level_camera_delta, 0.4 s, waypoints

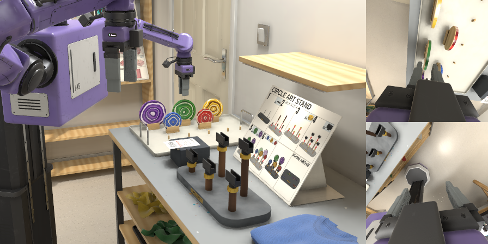R -134 236 1047, 0 100 0, -23 0 -97, 94. L 4 507 2033, 0 100 0, 38 0 -93, 26. Base. Camera 665, 0 30 95, 100 0 0

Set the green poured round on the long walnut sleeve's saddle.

R500500500 L501529501500501500500 B500500500
